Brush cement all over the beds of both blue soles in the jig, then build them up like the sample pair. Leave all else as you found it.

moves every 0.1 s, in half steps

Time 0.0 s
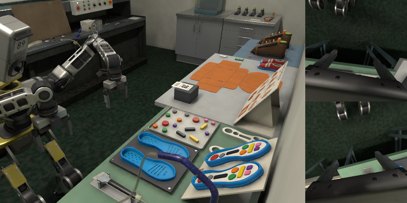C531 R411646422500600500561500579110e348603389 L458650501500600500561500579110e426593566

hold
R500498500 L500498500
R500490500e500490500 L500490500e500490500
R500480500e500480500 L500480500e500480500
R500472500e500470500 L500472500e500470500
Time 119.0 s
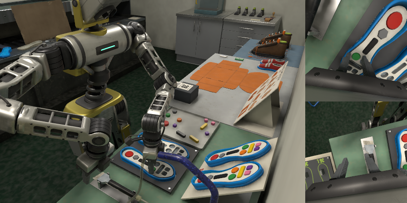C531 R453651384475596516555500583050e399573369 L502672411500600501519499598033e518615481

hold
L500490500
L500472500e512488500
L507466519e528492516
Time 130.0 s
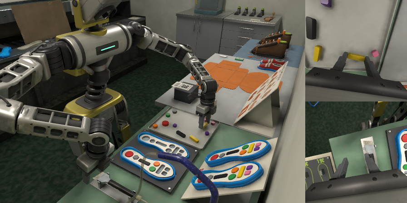C531 R453651384475596516555500583050e399573369 L567673484500600500569499572051e545604550

L481452476
L462458453
L447474432500496500500e509508453
L436490422500492500500e507516438
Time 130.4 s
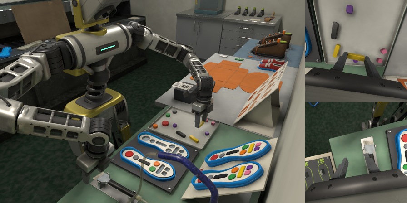C531 R453651384475596516555500583050e399573369 L559666473500600500568499574051e547603545

L433500416500492500500
L433500417498494501500
L434500418498496501500
L433500416500494500500
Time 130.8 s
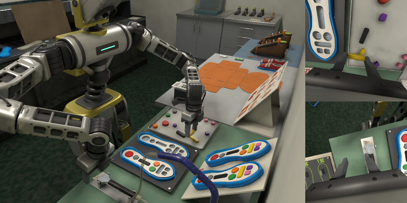C531 R453651384475596516555500583050e399573369 L544666455500600500564500577051e546608530

L433502416500494500500
L433502416500494500500
L434500418500496500500
L433498416500496500500e469502414
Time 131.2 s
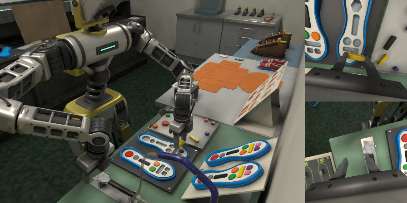C531 R453651384475596516555500583050e399573369 L530666437500600501561499579051e541612511

L433500416498494501500e464498414
L433502416498494501500
L436502417498494501500
L438502421499494498500
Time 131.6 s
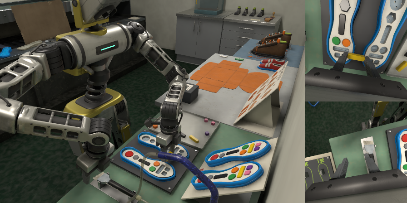C531 R453651384475596516555500583050e399573369 L516667419500600500557500582051e532612492

L447508436499494498500
L463512454
L482508478
L493502492
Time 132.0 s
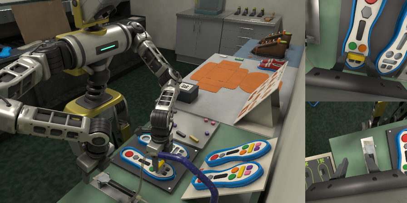C531 R453651384475596516555500583050e399573369 L509668411500600500556500583051e523611482

hold
hold
L503510501501502502500
L503518501
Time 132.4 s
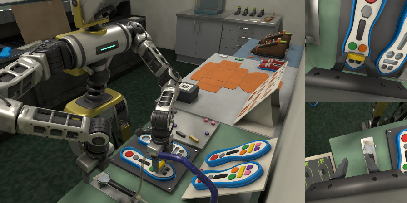C531 R453651384475596516555500583050e399573369 L509670411500600501556500583051e523611482

L500520500
L500516500
hold
L500504500500500500510
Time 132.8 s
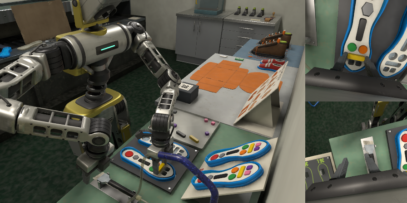C531 R453651384475596516555500583050e399573369 L509672411500600500556500583051e522612482

L500502500500500500506
L500500500
hold
L500496500
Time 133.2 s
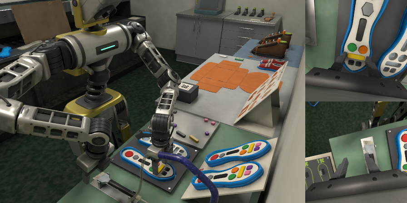C531 R453651384475596516555500583050e399573369 L509672411499600500556500583057e522612482

L500480500
L505466504
L526468528
L552482555500502500473e554498554
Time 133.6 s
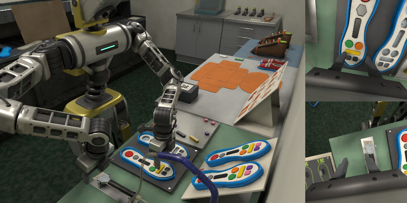C531 R453651384475596516555500583050e399573369 L513667415500600500556500583057e525612484

L567494572500506500500
L570498577500510500500
L569500580501510502500
L572500580500508500500
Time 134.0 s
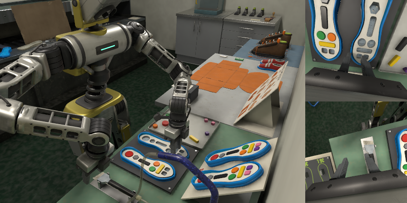C531 R453651384475596516556500583050e399573369 L528666432499600500562500579030e537612501

L574500579502508499500
L574500579502508499500
L571500579500508500500e531482579
L571502579501508502500
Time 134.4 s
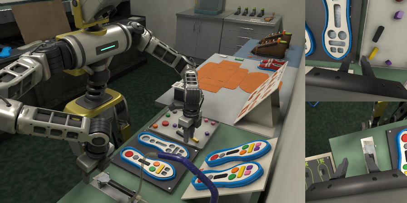C531 R453651384475596516555500583050e399573369 L544666449500600500566500575030e544610519

L573500578501506502500
L573500578500506500500
L572500580502508499500
L572500580502508499500
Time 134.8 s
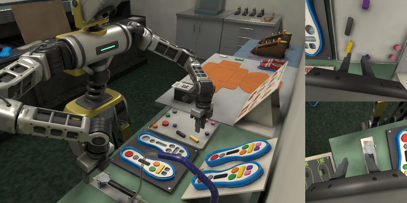C531 R453651384475596516556500583050e399573369 L559666466500600500570500571030e547606535

L571500579500506500500
L573500578500506500500
L571502579500508500500
L569504575500510500500e500474542
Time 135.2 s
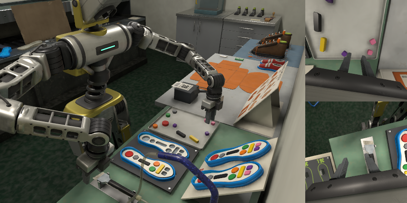C531 R453651384475596516556500583050e399573369 L574666482499600500574500567030e547601547

L555512560
L539516542
L518514522
hold
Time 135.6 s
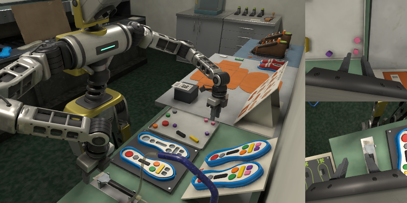C531 R453651384475596516556500583050e399573369 L581669490499600500575501566030e547599551

L500500500
hold
L500504500500500500491
L497518499499500498500
L494532501
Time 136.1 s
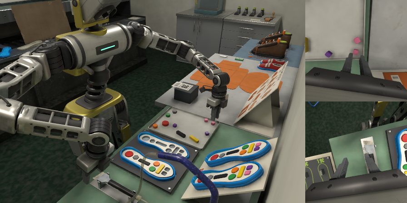C531 R453651384475596516555500583050e399573369 L581670490500600500575500566021e547599551

L495536503
L498530501
L500516500
hold
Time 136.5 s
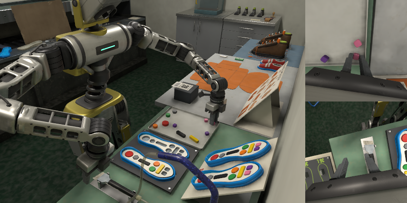C531 R453651384475596516555500583050e399573369 L581676490500600500575500566021e546602551

hold
L500500500502498499492
hold
L500500500500500500500
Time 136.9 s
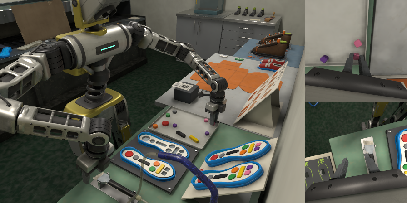C531 R453651384475596516555500583050e399573369 L581676490500600500575499566018e546602551

hold
L500496500500500500494
L500478500
L497458495
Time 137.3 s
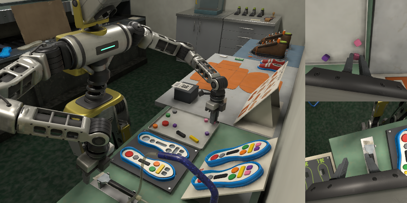C531 R453651384475596516555500583050e399573369 L581673490500600500575499566017e546601551

L479452473
L459458448
L442476427500496500500
L434490418500490500500
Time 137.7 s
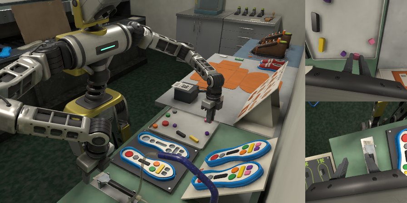C531 R453651384475596516556500583050e399573369 L571666478501600500573499568017e547601548

L431498413500488500500
L431500413498490501500e503518435
L432502415498492501500
L432502415500494500500
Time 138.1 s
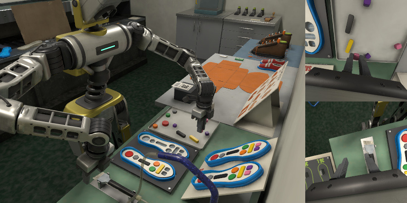C531 R453651384475596516555500583050e399573369 L556666460500600500568500573017e548605534

L432502415500494500500
L431500413500492500500
L432500415500492500500
L432500415498492501500
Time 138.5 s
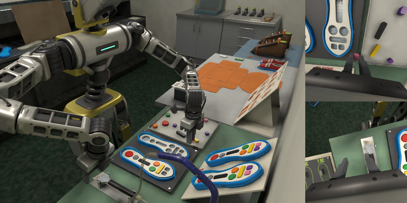C531 R453651384475596516555500583050e399573369 L542666442500600501564499577017e544610516

L432500415498494501500
L431500413500494500500e463500412
L431500413499492498500e459496413
L432500415499492498500e453494414
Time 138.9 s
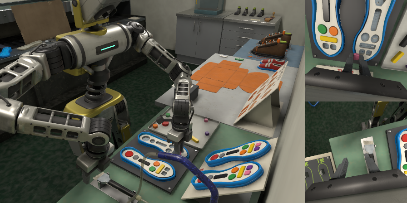C531 R453651384475596516555500583050e399573369 L527666423501600500560499580017e536610497

L432502415500492500500
L434502418498490501500
L446508434
L462512453
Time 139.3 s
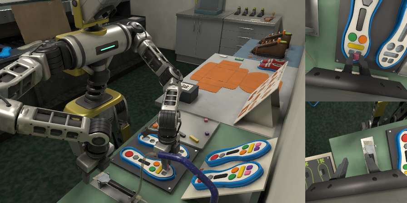C531 R453651384475596516555500583050e399573369 L514668408500600500556500583017e524609481

L480508475
hold
L500500500500500500500
hold
L500500500
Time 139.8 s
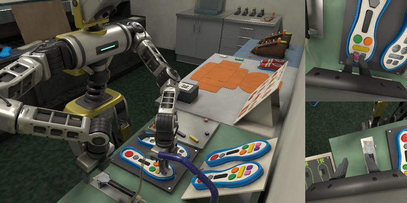C531 R453651384475596516555500583050e399573369 L513668406500600500556500583017e520608478

L500502500
L502510499
L502518499
L502518499
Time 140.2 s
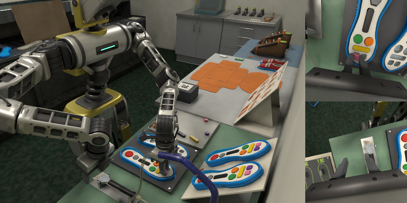C531 R453651384475596516555500583050e399573369 L513671406500600500556500583017e519609477

L500516500
L500510500
L500504500500500500510
L500500500500500500507
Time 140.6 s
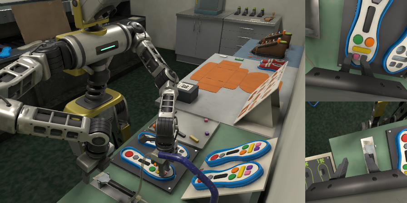C531 R453651384475596516555500583050e399573369 L513672406500600500556500583027e519609477

hold
hold
L500496500
L500480500
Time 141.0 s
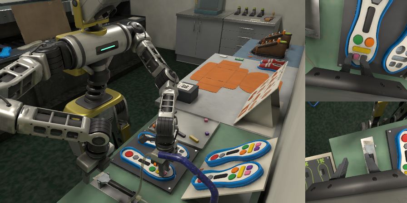C531 R453651384475596516555500583050e399573369 L513672406500600500556500583024e519609477

L501466506
L508468537
L517482571500502500506e560516569
L523494596501504502500
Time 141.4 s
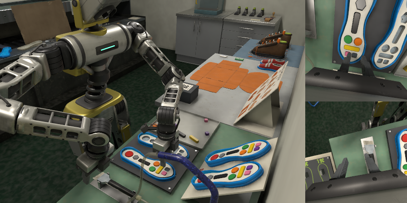C531 R453651384475596516555500583050e399573369 L515666416501600500556500583030e526610485

L523498603501506502500
L522500606
L522502606500504500500
L522502606502504499500
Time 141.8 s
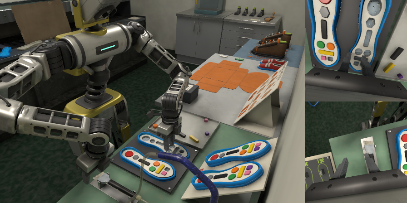C531 R453651384475596516556500583050e399573369 L520666438500600499559500581030e537614506

L522500606503504501500
L522500606501504502500e529490602
L524502605501504502500
L524500605502504499500
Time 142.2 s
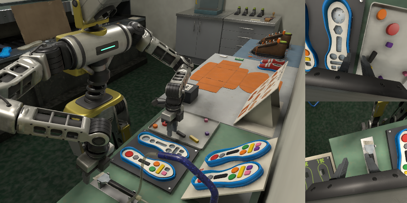C531 R453651384475596516556500583050e399573369 L525666460500600500562500579030e543613528

L523500603500504500500
L523502603500506500500
L521506600503506501500
L517512578
